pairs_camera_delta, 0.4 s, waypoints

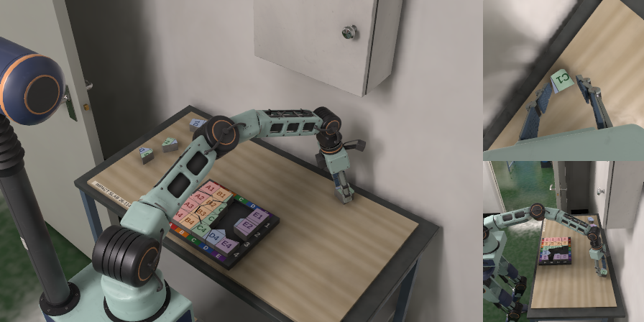R 310 84 1754, 28 68 67, 23 63 -74, 62. Base. Camera 2094, -3 -76 -65

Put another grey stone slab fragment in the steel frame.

position x=+0 y=+1 z=+0 rotation rx=+0.1 ry=+0.0 rz=-0.1 grip=-18
